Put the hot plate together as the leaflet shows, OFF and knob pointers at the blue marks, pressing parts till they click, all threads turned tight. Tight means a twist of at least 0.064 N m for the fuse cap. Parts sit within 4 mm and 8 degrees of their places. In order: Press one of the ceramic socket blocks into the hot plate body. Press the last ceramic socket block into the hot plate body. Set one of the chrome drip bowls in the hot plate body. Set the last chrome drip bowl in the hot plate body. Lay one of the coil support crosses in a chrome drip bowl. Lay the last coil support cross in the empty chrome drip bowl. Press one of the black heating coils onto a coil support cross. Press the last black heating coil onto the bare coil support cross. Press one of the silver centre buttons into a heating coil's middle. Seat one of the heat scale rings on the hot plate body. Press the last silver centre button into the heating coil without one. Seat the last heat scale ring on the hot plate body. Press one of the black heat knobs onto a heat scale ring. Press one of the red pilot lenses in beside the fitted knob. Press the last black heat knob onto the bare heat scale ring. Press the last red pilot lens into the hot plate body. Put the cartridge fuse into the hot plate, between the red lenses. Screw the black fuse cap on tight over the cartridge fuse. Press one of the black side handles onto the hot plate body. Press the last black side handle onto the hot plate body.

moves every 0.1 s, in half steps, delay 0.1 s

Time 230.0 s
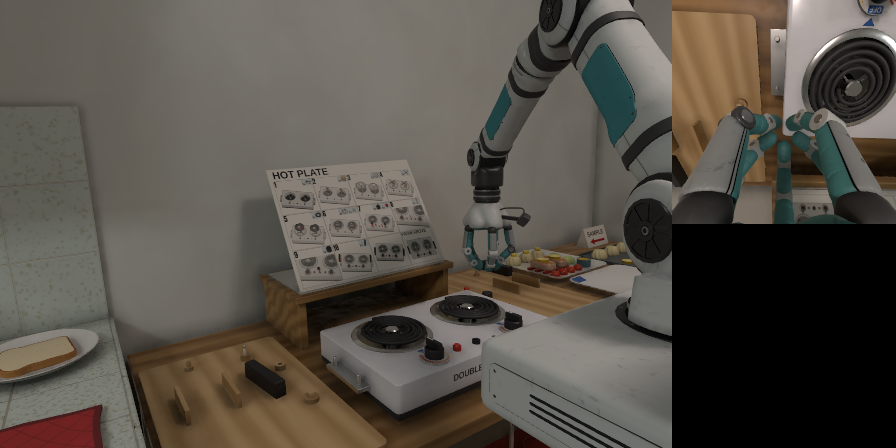C510 R588574510500600499407500536014t500484643i512496642m508511643r491512642l488496642e593462424

R508508613502496501500t500494503r496506504
R506516601502496501500
R506524585
R505528575503498499500
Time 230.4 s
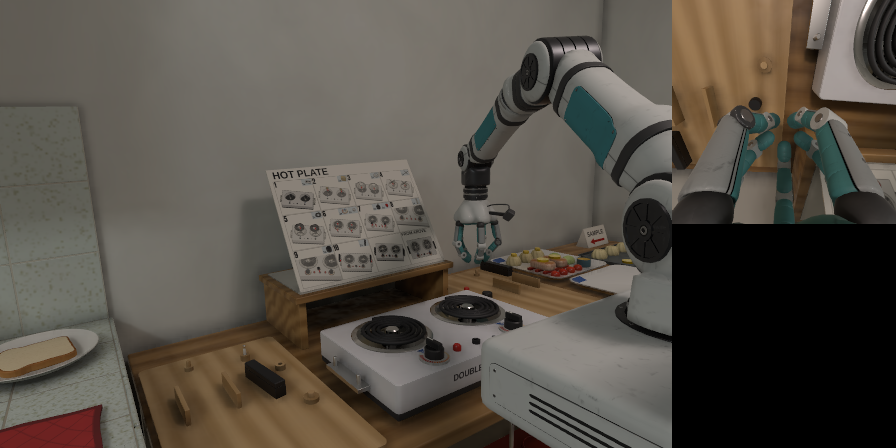C510 R589578536500600499406500534028t500478646i520493646m513518646r487518646l480493646e593483440

R505542563503496499500
R505558551
R502558532
R500548512
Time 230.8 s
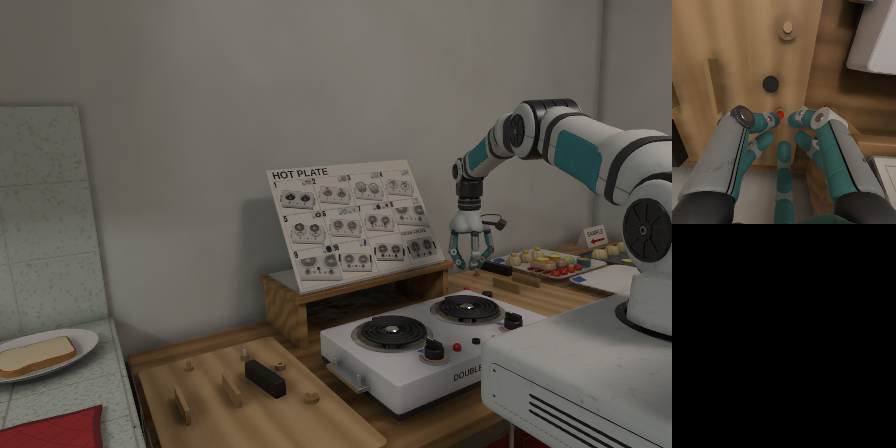C510 R590588547500600499405500532028t500478646i521493646m513518646r487518646l480493646e593505448

R501532503
R500522500
R499510497
hold
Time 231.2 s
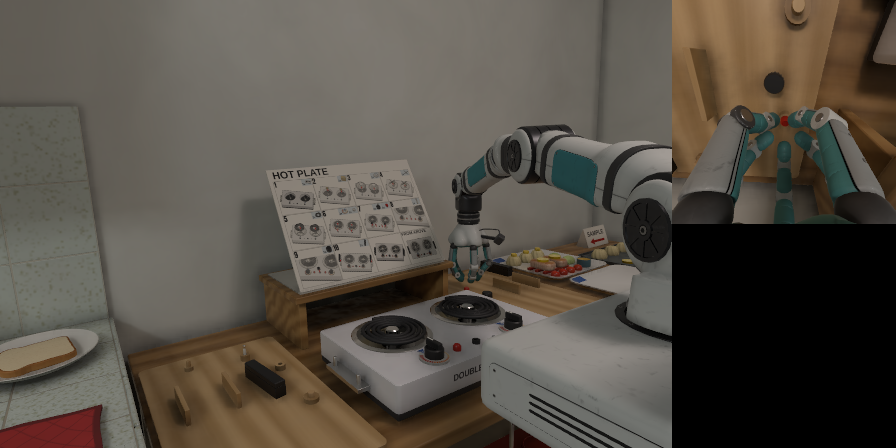C510 R590595548500600500405500532028t500478646i521493646m513518646r487518646l480493646e593508449

hold
hold
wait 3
R500496496
hold
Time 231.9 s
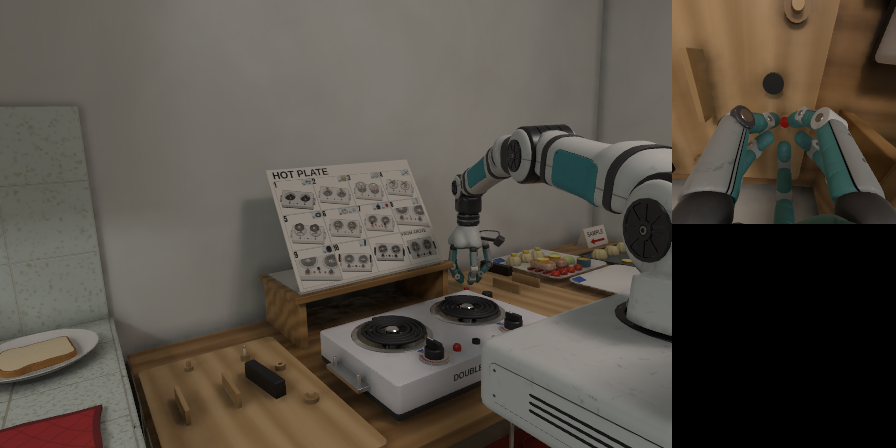C510 R590595548500600500405500532028t500478646i521493646m513518646r487518646l480493646e593508449

hold
hold
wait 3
R497516501
R495534501502498501500
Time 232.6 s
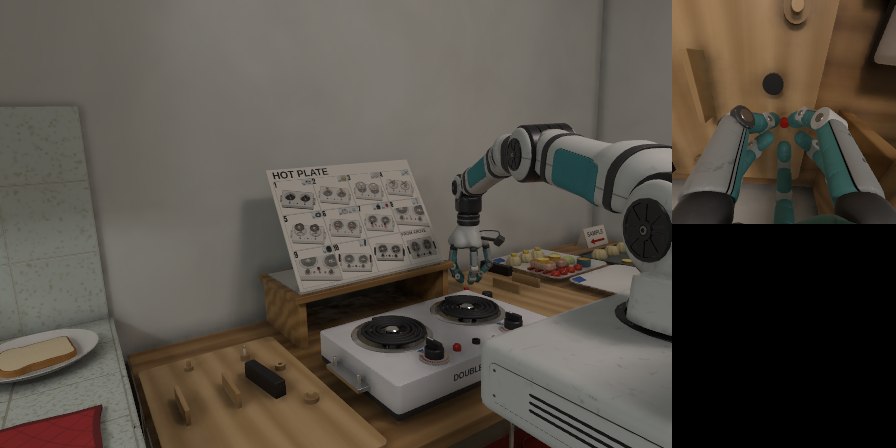C510 R590596548500600500405500532028t500478646i521493646m513518646r487518646l480493646e593509449

R496536500
R500524500
R502512497
hold
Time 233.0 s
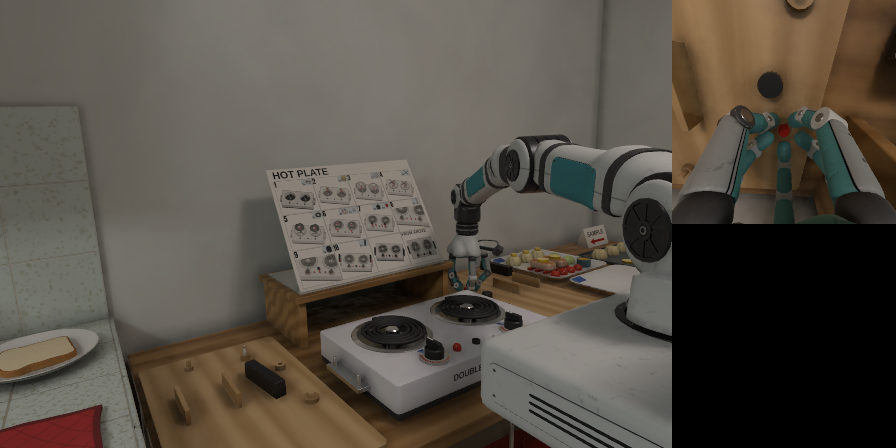C510 R590603549499600500405499531028t500478646i521493646m513518646r487518646l480493646e593513450

hold
R499498497t500501500i499501500m500499500r500499500l501500500
Rt500504500i496502500m498496500r502497500l504501500
hold
Rt500504500i495502500m497496500r502497500l504502500
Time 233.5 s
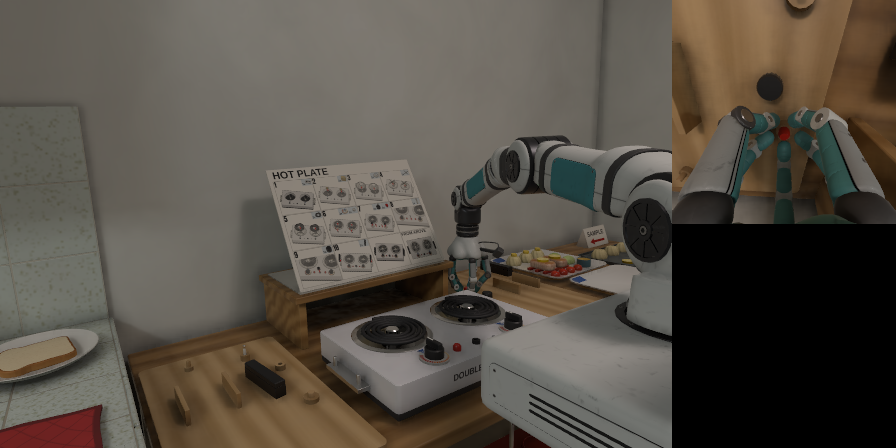C510 R590603549499600500405499531024t500480646i519494647m512516646r488516646l482494647e593513450

Rt500504500i495501500m497496500r502496500l504502500
Rt500504500i495501500m497496500r502496500l504502500
Rt500504500i495502500m497496500r503496500l505501500
Rt500505500i499500500m499500500r503496500l503501500
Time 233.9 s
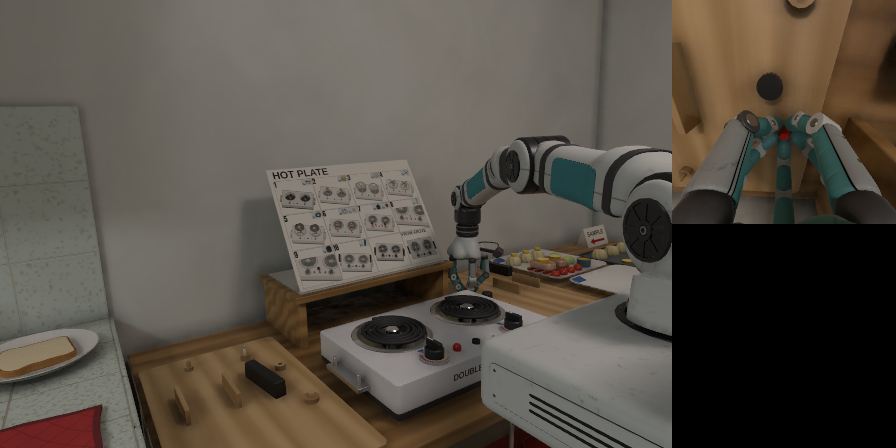C510 R590603549499600500405499531015t500485647i514495647m509512647r490513647l485496647e593513450

Rt500501500i497501499m498498499r501499500l502501499
Rt500503498i492503496m496494496r504495497l507502496
Rt500504497i490503495m494492495r505494495l509503495
Ri491503495
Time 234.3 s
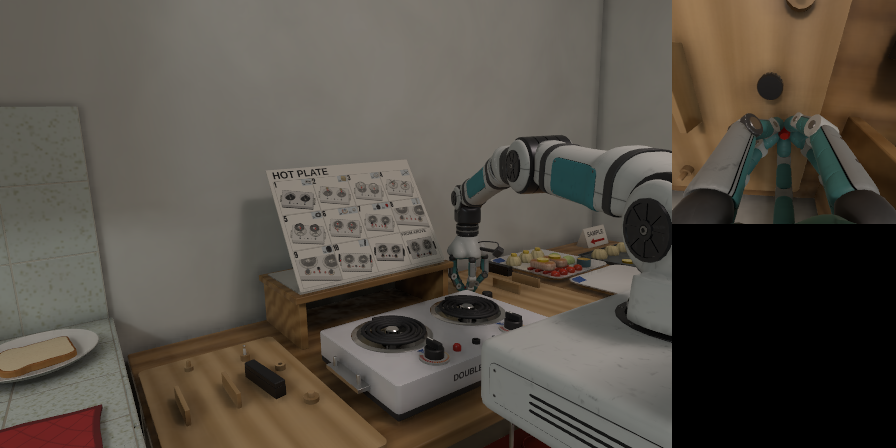C510 R590602549499600500405499531012t500486646i513496647m508511647r492511647l487496647e593513450

Rt500505497i491503494r505494495l509503495
Ri490504494m494492495r505493495l510503494
Rt500506496i489504493m494491493r506492494l511504493
R499496497t500507496i488504493m493490493r506491494l512504493
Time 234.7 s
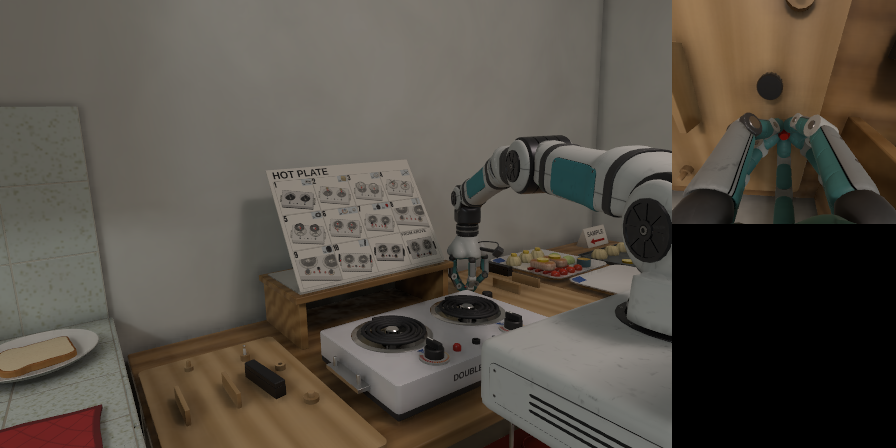C510 R589602549499600500405499531011t500487646i512496646m508511646r492511646l487496646e593513450

R499476497
R500450496
R500420488
R497404477
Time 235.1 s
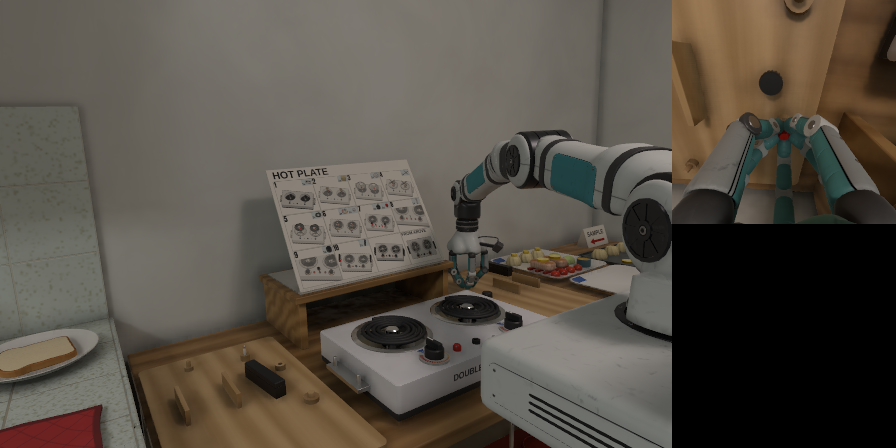C510 R589595548499600500405499531010t500487646i512496646m508510646r492511646l488496646e593505448

R494414459500498500500
R490438441
R489458428498498499500
R487476416498496499500
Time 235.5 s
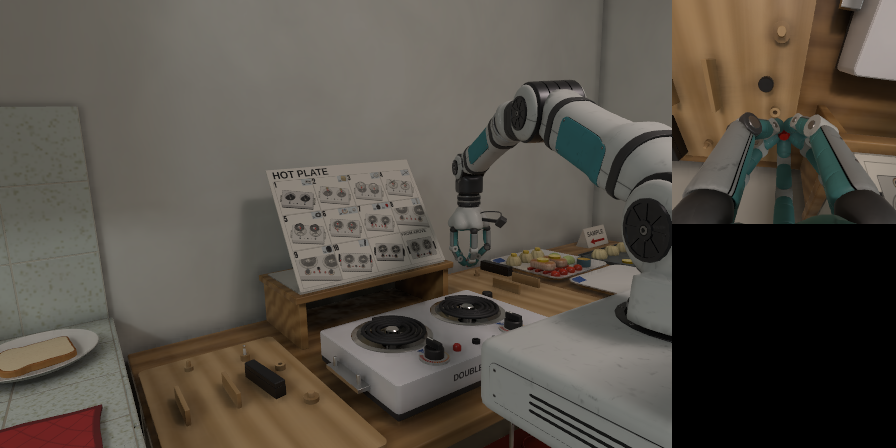C510 R588579538500600501405499530010t500487646i512496646m508510646r492511646l488496646e592482439

R485492408
R482496399500498500500
R481498389499496502500
R482498385499496502500
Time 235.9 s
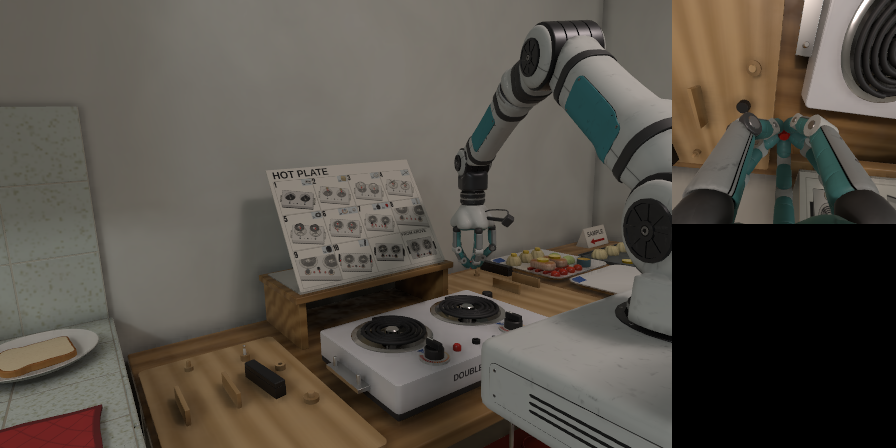C510 R584577514499600501404499527010t500487646i512496646m508510646r492511646l488496646e591463425

R482498385498496499500
R480498384498496499500
R482500385497496501500
R482500385497496501500
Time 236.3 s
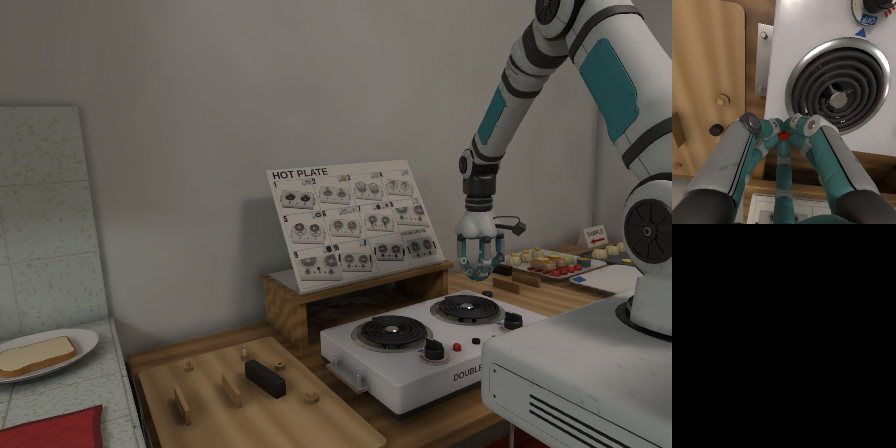C510 R580577492500600501403499525010t500487646i512496646m508510646r492511646l488496646e590450409

R482498385499496502500
R482498385499496502500
R483498386
R486504394498498499500
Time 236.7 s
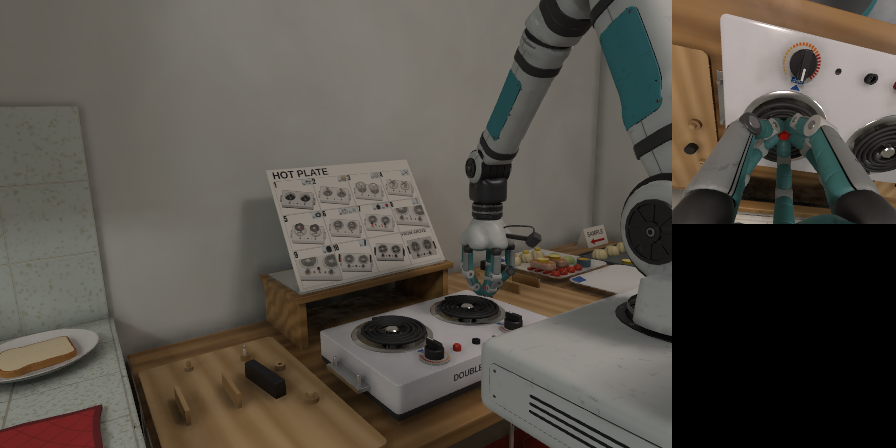C510 R576577466499600501402499522010t500487646i512496646m508510646r492511646l488496646e590442392

R486512406m494491494r505491494
R490522434499498502500
R495532465499498502500
R499530486
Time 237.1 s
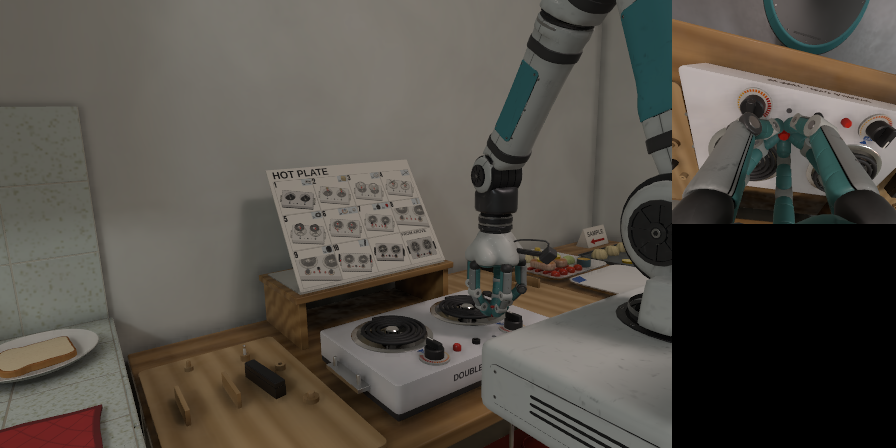C510 R572582448499600501402499521010t500487646i512496646m508510646r492511646l488496646e590440386

R500522496
R503510499
R503502499
hold
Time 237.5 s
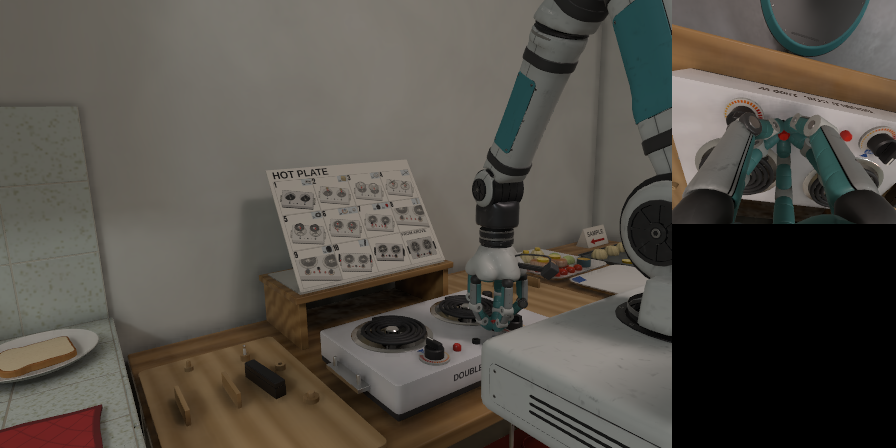C510 R572585448499600501402499521010t500487646i512496646m508510646r492511646l488496646e589441389

hold
hold
hold
R503500499
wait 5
R502500501
R502504501499500497500
R503508499
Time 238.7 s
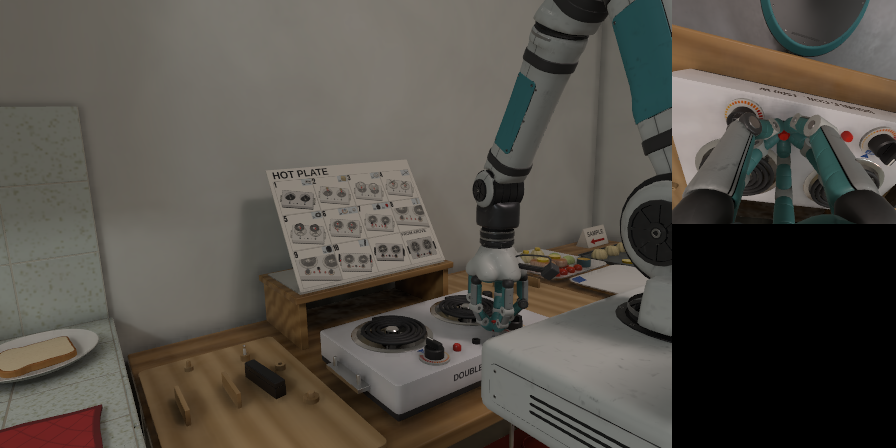C510 R573586448500600500402500521010t500487646i512496646m508510646r492511646l488496646e588441390

R503508499
R503508499
R501508498
R501508498
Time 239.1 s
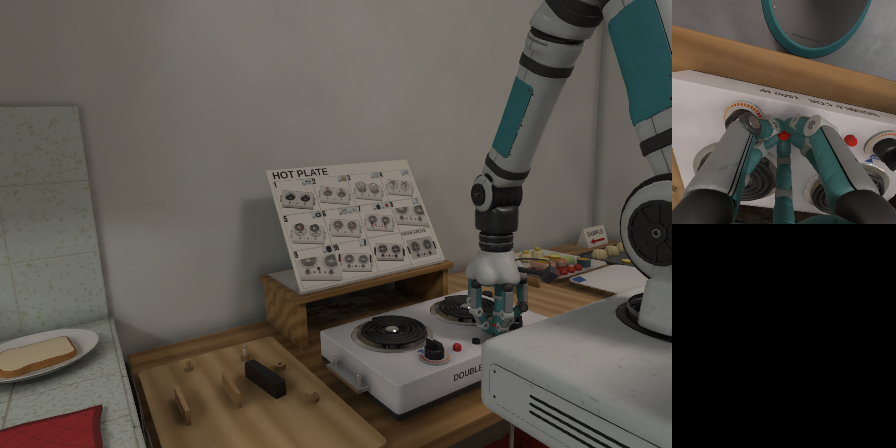C510 R573588448500600500402500521010t500487646i512496646m508510646r492511646l488496646e588442391

R501506498
R503504499
hold
hold
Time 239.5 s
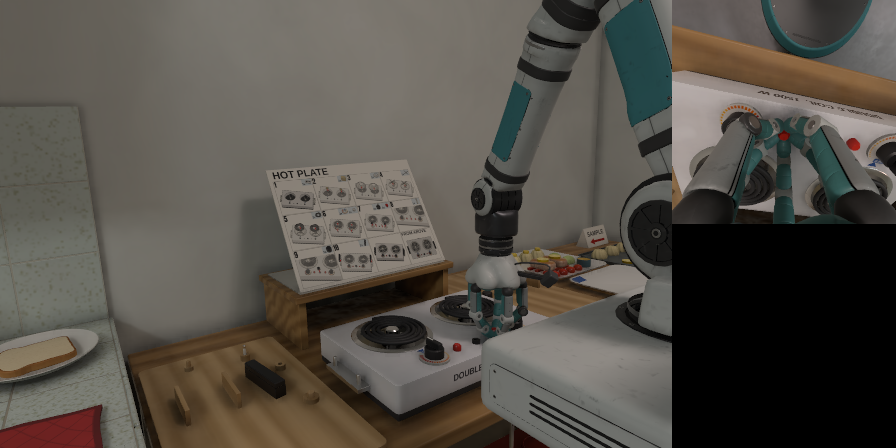C510 R573589448500600500402500521010t500487646i512496646m508510646r492511646l488496646e588442392

R500500500t500505498i491503495m496493496r503493496l509503495
Rt500502499i497501498m499498499r501498499l503501498
Rt500499500i501500500m500501500r500501500l499500500
hold
Ri501500500m500501500r500501500
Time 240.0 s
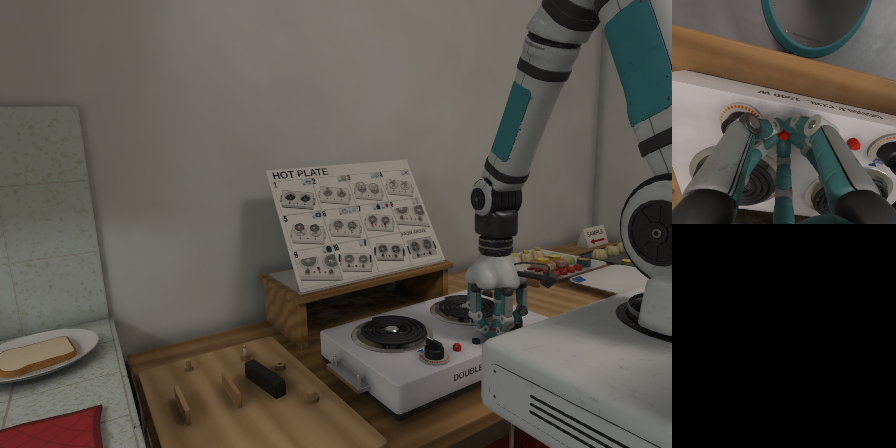C510 R573589448500600500402500521013t500486646i513495646m508511646r491512646l486496646e588442393

Rt500499500i501500500m501501500r499500500l499500500
Rt500497500i503499500m502502500r498502500l498499500
Ri503499500l497499500
Rt500499500i503499500
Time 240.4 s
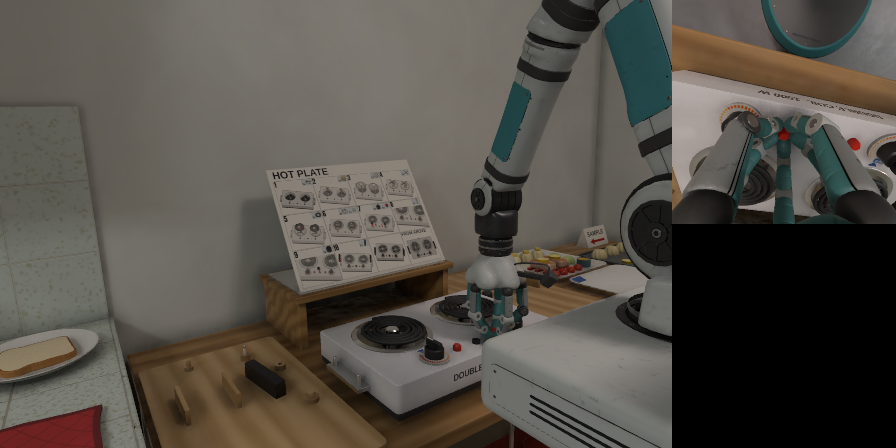C510 R573589448500600500402500521017t500483646i515495646m509513646r490513646l485495646e588442393

Rr500500499
Rm501501500l498499500
Rr501499500
Ri500500501l499500500
Rl501500500
hold
R503498499
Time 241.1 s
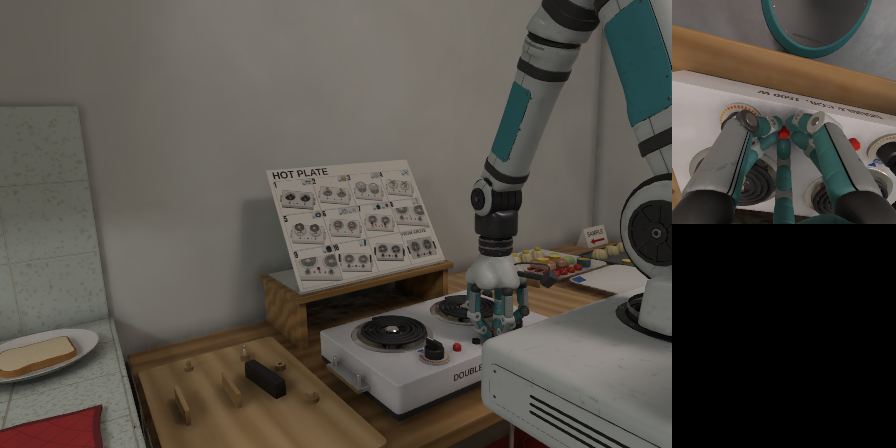C510 R573589448500600500402500521018t500483646i516495646m511514646r490513646l483495646e588442393

R503494499
R503486499t500500501i498501500m500500501r500500501
R501482498t500504501i495502500m498497501r502497501l504501501
R501484498i495502500
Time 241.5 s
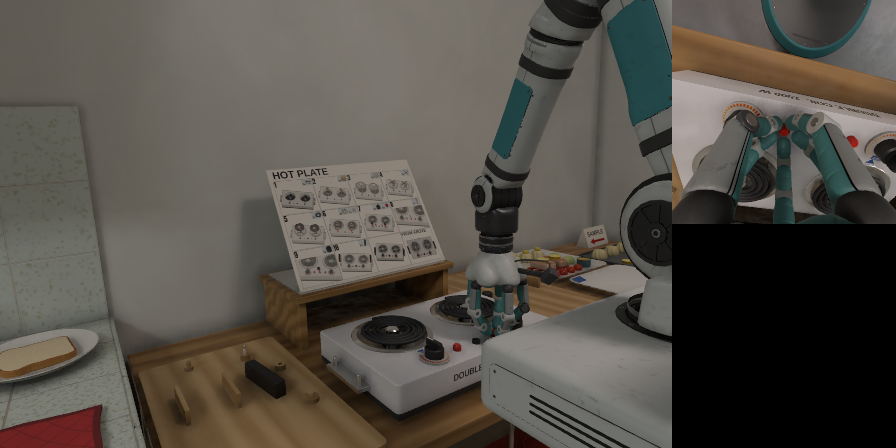C510 R573587448500600500402500521017t500484647i515495647m510514647r490513647l484495646e588441390

Rt500505500i494502500m496496500r503496500l504502500
Rt500506499i494502499m496495499r504495499l506502499
Rt500506499i493502500m496495499l506502499
Rt500506499i492502501m496495499r504495499
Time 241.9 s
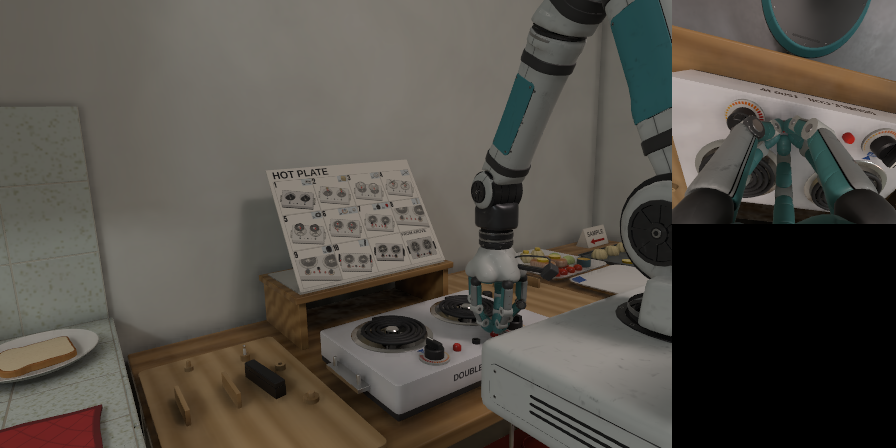C510 R573586448500600500402500521007t500489648i510497649m507510648r493509647l489496648e588441389

R503504499t500506499m496494500r504494501l507502500
R503510499t500507499m495492501r505494501l508503501
R500512500t500505497i492502496m495492498r505493498l508503499
R501516498t500507495i489503494m495492492r505494493l507503493
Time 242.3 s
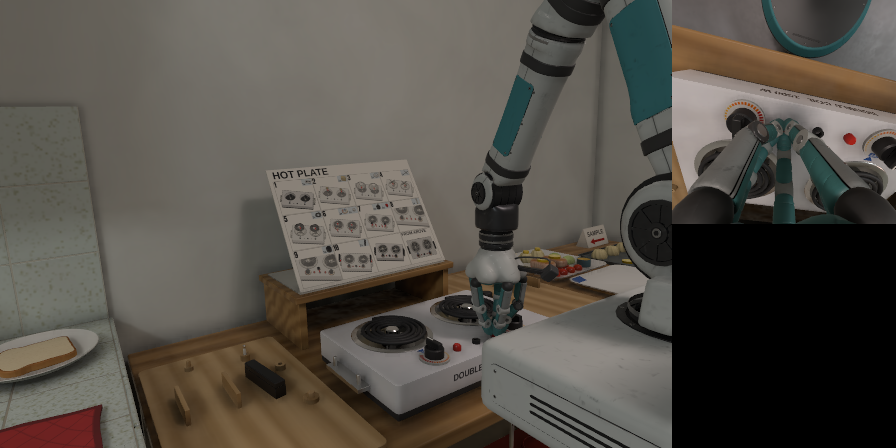C510 R573587448500600501402500521005t500490649i509497651m507510652r495508651l490496651e588441390

Rt500509494i486504492m493490489r506491491l510504490
R503514499
Rm493491493
Rr507492494
Rm494491494l510503494
hold
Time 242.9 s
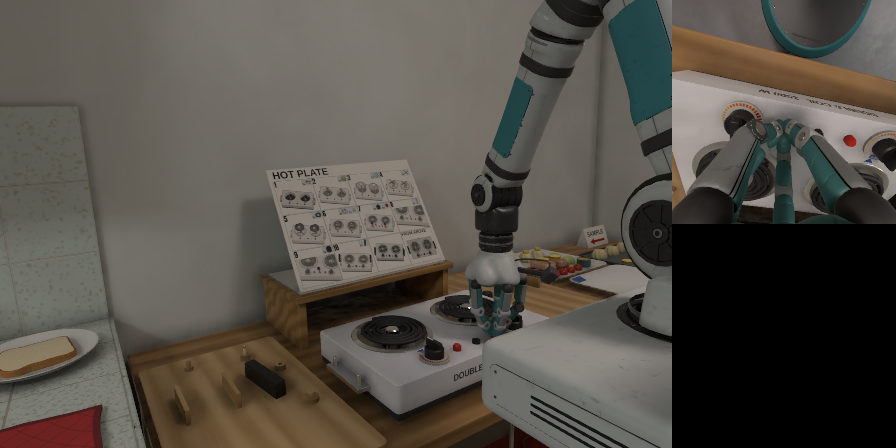C510 R573587448500600500402500521004t500490648i509498650m506509648r494508648l490497648e588442391

R502508501t500506497i490503495m495493496r505494496l508502496
R495494501t500502499i497501499m498498499r502498499l503501499
R479478504t500499500i500500499m500501500r500501500l499500500
R445474512t500499499i503499497m501501499r499501499l499500499
R412480516t500497499i505498497m502502499r498503499l497499499
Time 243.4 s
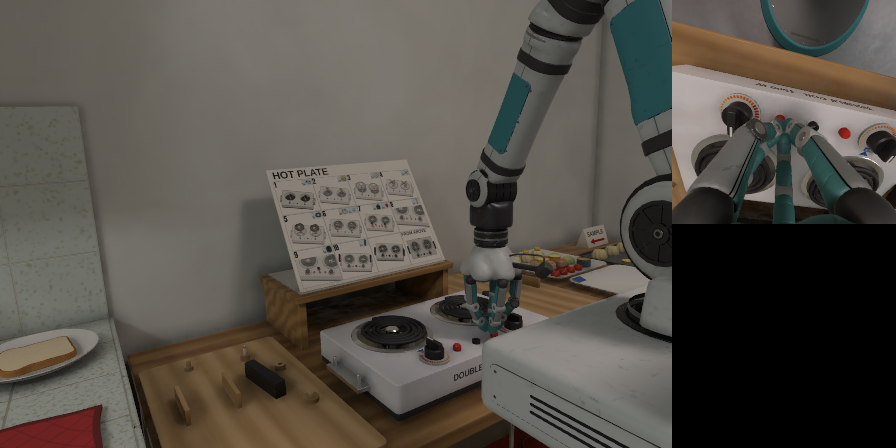C510 R564583449500600500402500521008t500488648i511497649m507511648r493509648l488496648e587441389

R395488517t500494499i507497497m504504499r497505499l494498499
R390490517t500494499m503504499r497505499
R389492519l497499499
R389492519
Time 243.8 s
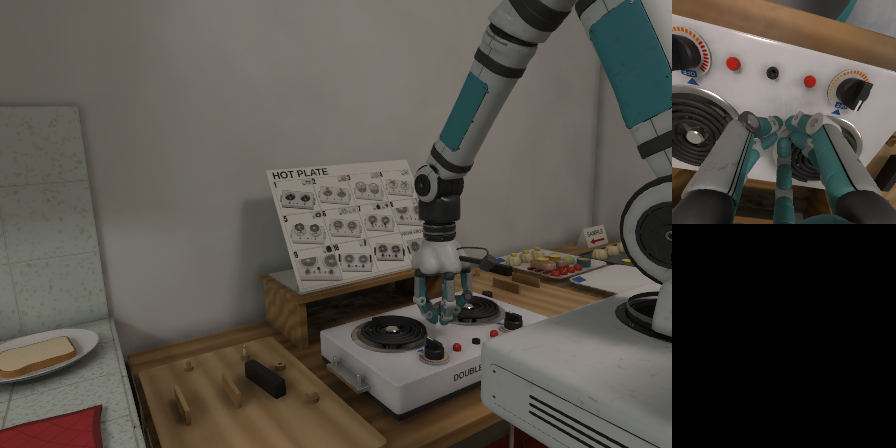C510 R539581454501600500402501521019t500482647i517495647m510514647r490514646l483494647e577444393

R390492517r499501500
R392494518
R392494518
R392494518499502502500
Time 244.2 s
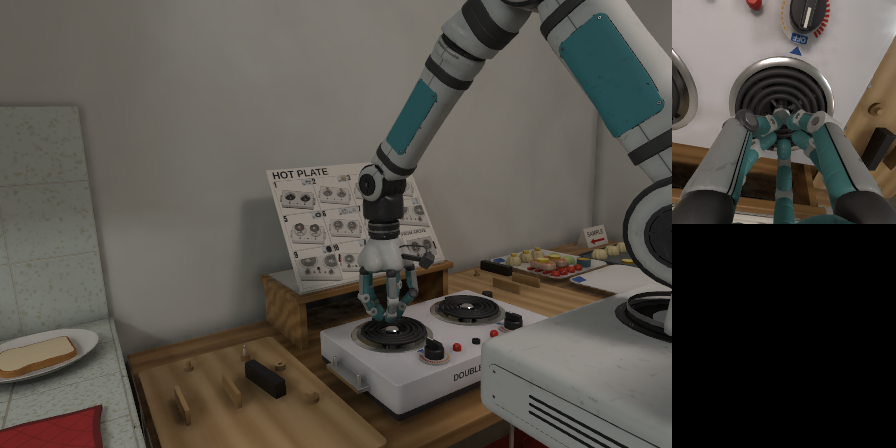C510 R517580457501600500402501521020t500482647i517494647m511515647r489515647l483495646e565450398

R392492518
R392492518
R390494517
R390494517
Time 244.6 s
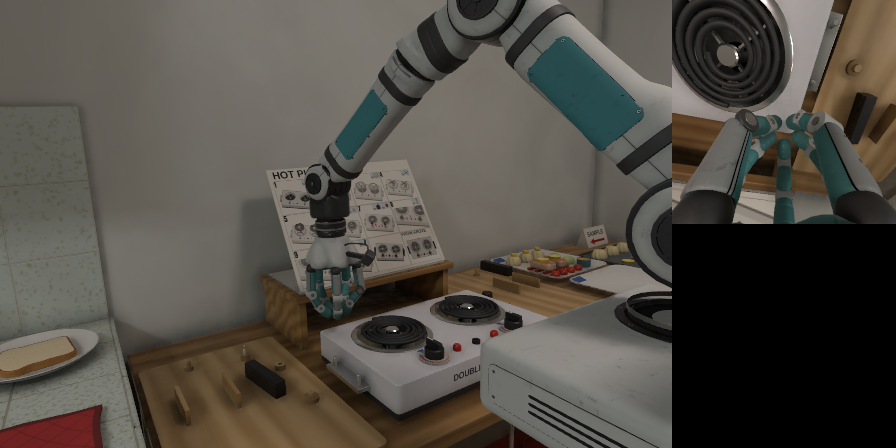C510 R492579461501600500402501522020t500482647i517494647m511515647r489515647l483494646e553459403

R392496518
R392498518
R392504518
R395512517
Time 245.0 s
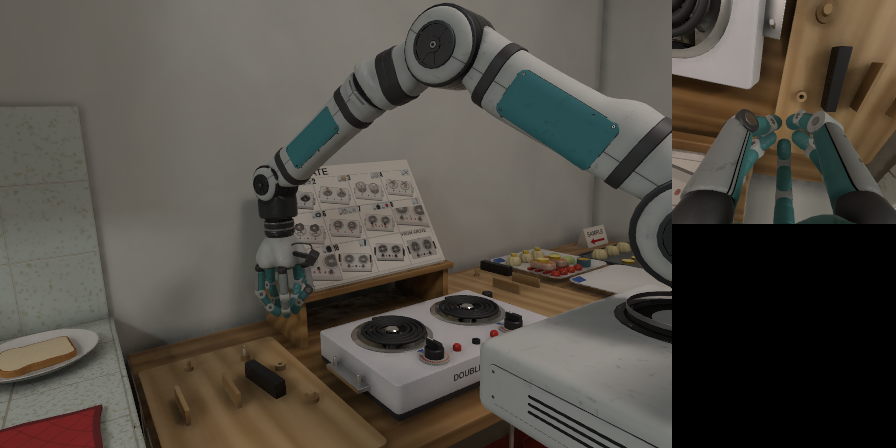C510 R467579465501600500402501522020t500482647i517494647m511515647r489515647l483494646e539474407

R409526516
R427538513
R458542508
R485538503
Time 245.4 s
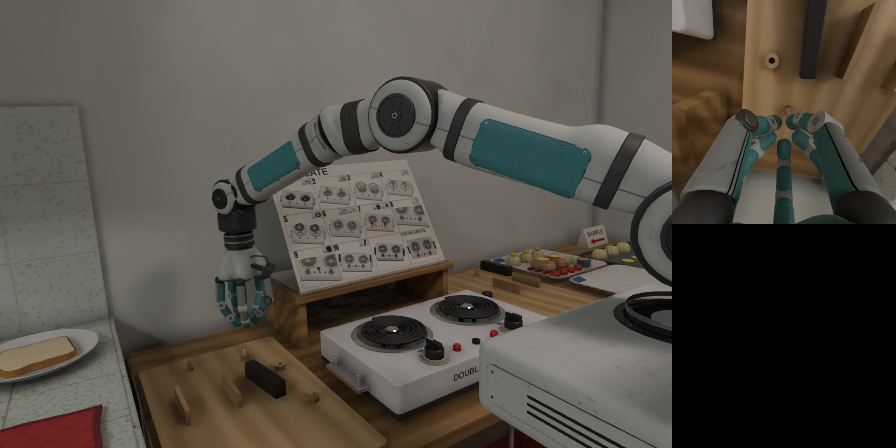C510 R450588468501600499402501521020t500482647i517494647m511515647r489515647l483494646e529494411

R497528501
R503518499
R503508499
hold
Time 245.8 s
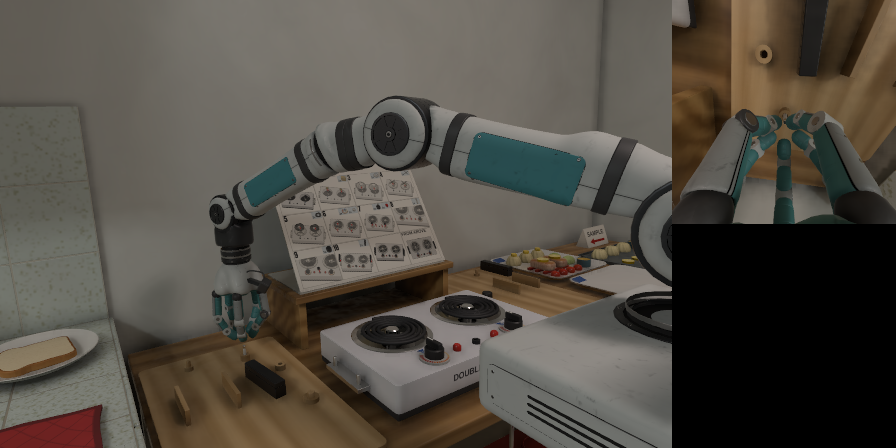C510 R450592468501600500402501521020t500482647i517494647m511515647r489515647l483494646e528497411

hold
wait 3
R505496499
hold
hold
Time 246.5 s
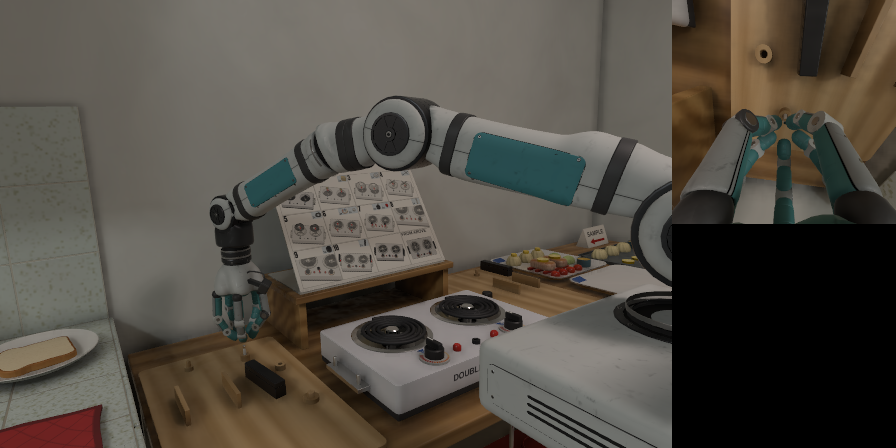C510 R450592468501600500402501521020t500482647i517494647m511515647r489515647l483494646e528496411

hold
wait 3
R501516498
R498534496
R499536497
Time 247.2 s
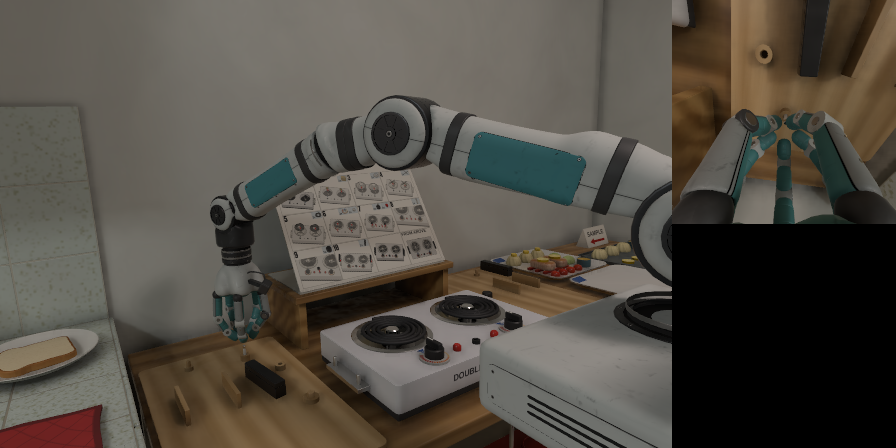C510 R449596468501600500402501522020t500482647i517494647m511515647r489515647l483494646e527499412

R504526498501502503500
R504512498
R503502499500500500500
hold
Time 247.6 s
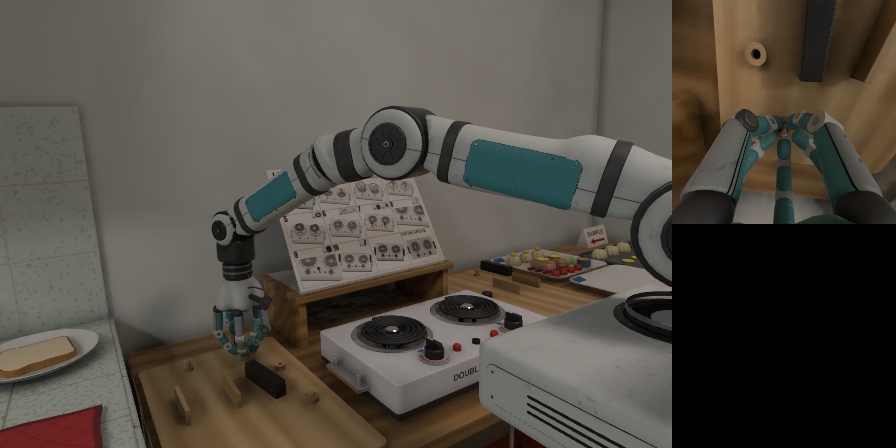C510 R449600468500600500403500522020t500482647i517494647m511515647r489515647l483494646e527500412

Rt500502500i497501499m499498500r501499500l501500500
Rt500505500i494502499m497495500r503496500l504501500
R504496498
Rt500505500i495502500m497495499r503496500l504502500
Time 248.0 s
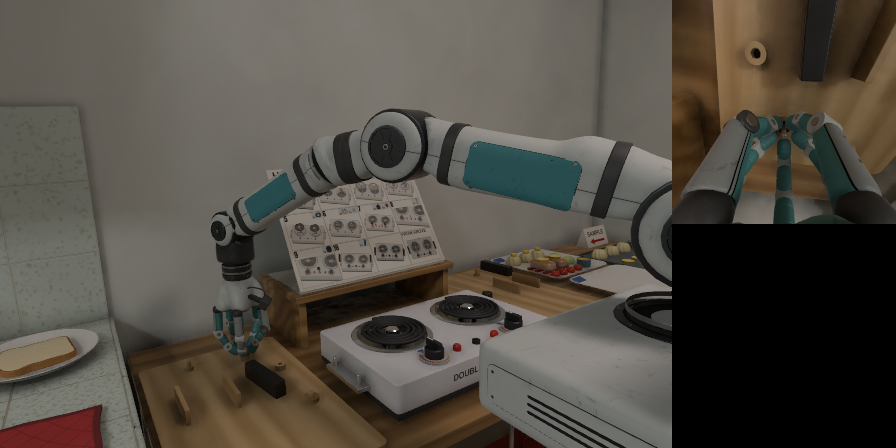C510 R449600468500600500402500522013t500486647i513496646m509512647r491512647l485495646e527500412

Rt500505500i496502500m496495499r503496500l504502500
R503498499t500505500i495502500m497495500r503496500l504502500
Rt500506500i494502500m497495500r503495500l505501500
Rt500507499i492502501m495493501r505494500l506501499
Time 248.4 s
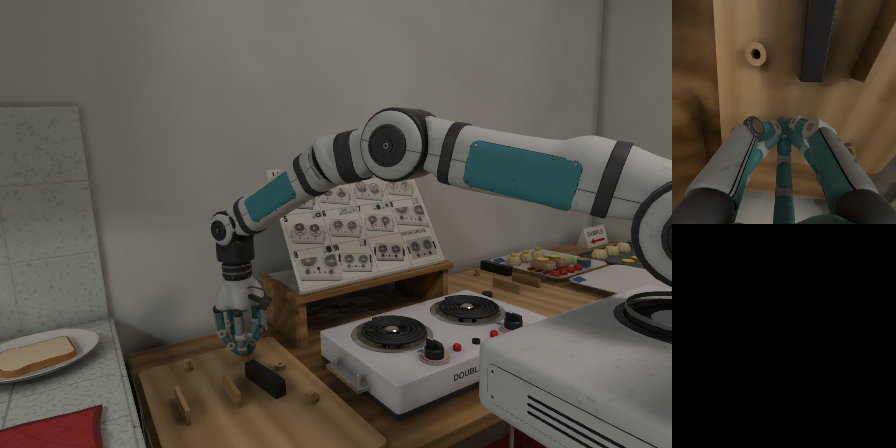C510 R449600468500600500402500522006t500489648i511497648m507509648r493509648l488497648e527500412

Rr505493501l507502501
Rt500504498l509503501
Rt500507496i491503494m494491493r505492493l507502495
Ri491503493r506492491
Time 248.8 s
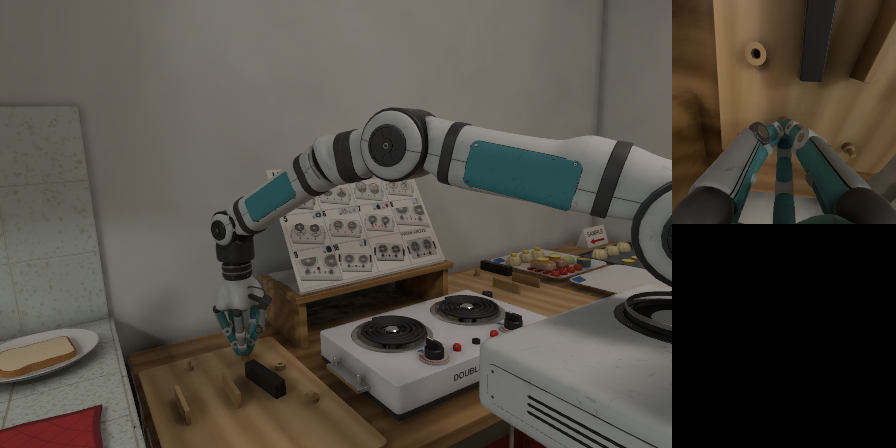C510 R449600468500600500402500522002t500491648i508497651m505508651r495508652l491497651e527500412

Ri492503494m494493493r505493492
R503492499t500506497i493503495
R503472499t500505497m495493495r505493495
R508448498
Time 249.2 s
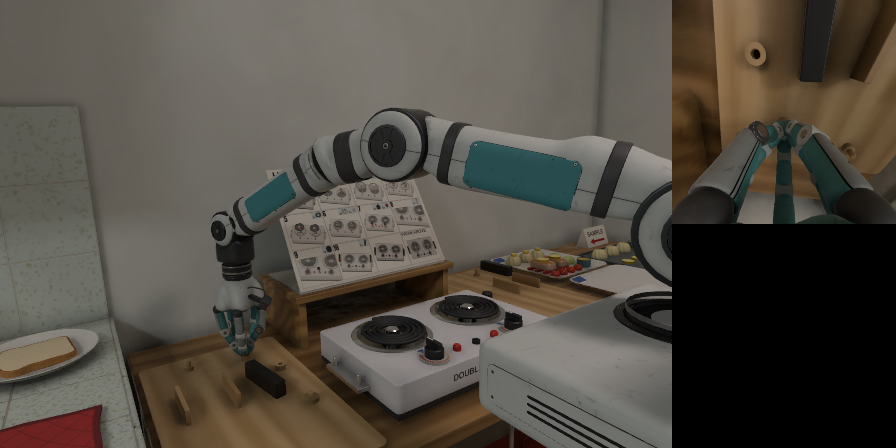C510 R449599468500600500402500522002t500492648i507498648m505507649r494508649l490497647e527499412

R532428493
R559420486
R586434481
R603456475
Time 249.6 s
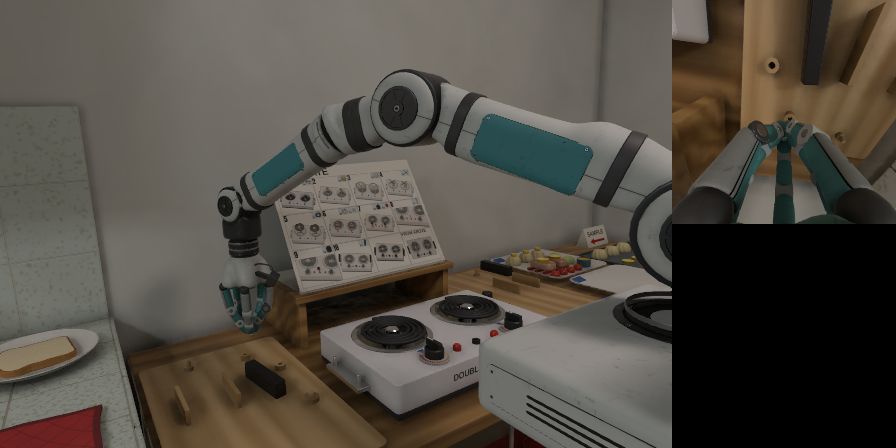C510 R458584466500600500402499522002t500492647i507498648m504507649r494508649l490497647e536479408

R611472472t500506497m494491495r506493495
R616482473i492503496m494491494r507492494l507502496
R617488474
R617490474
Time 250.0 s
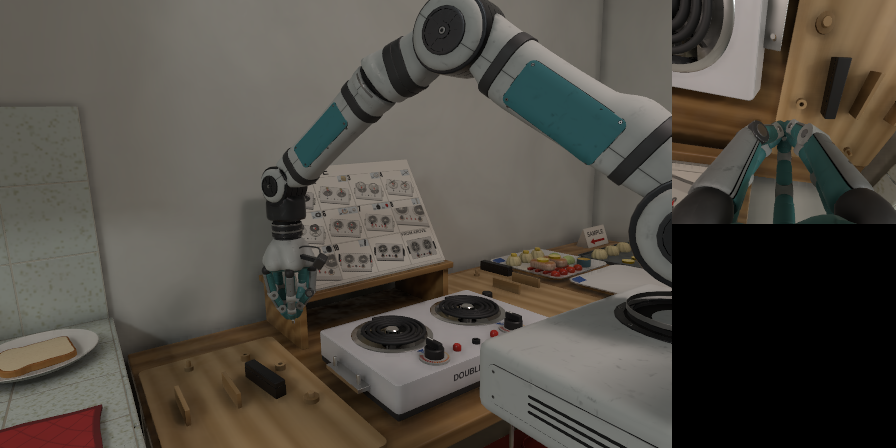C510 R486579459499600500402499522001t500492647i507498649m505507649r495508648l491497647e551460402

R618492472m493491494
R618494472
R618494472
R616492473
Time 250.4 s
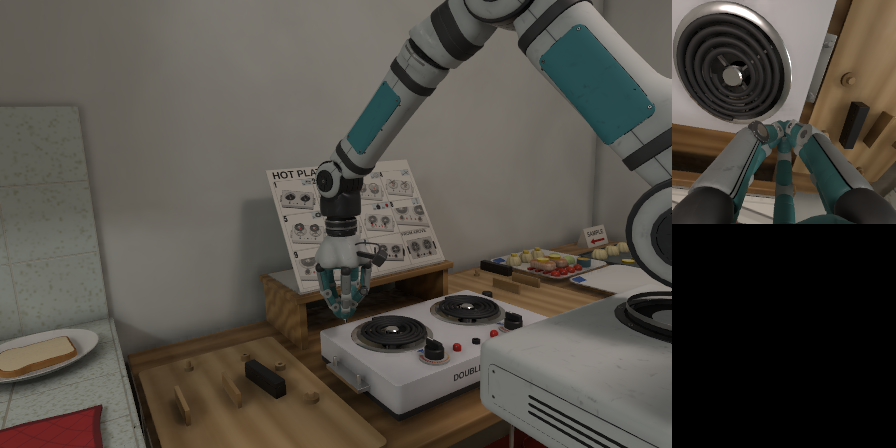C510 R509578454499600500402499522001t500492647i507498649m505507649r495508648l491497647e565449396

R616492473
R618494472
R618494472
R617494474i493503496r507493495l506502497
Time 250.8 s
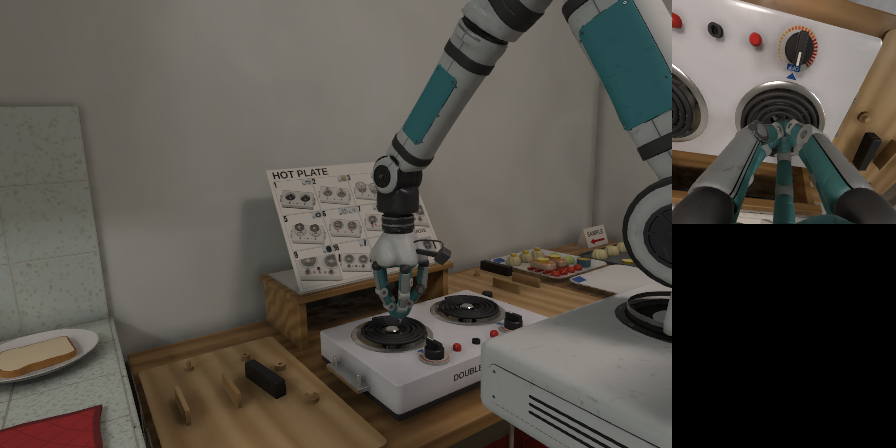C510 R535577448499600500402499522001t500492647i507498649m505507649r495508648l491497647e579442387

R610498474
R598502476
R575508483
R550514490
